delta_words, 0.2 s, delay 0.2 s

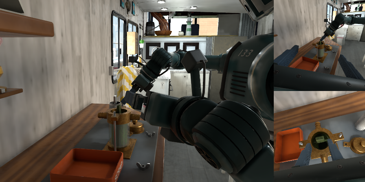R -42 192 779, -64 76 11, 15 -1 99, 44. L 41 108 411, -29 7 95, 93 26 26, 110. Base. Camera 1316, 0 20 98, 100 0 0

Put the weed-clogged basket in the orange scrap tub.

R left 16 down 20 away 3 close 8 L right 0
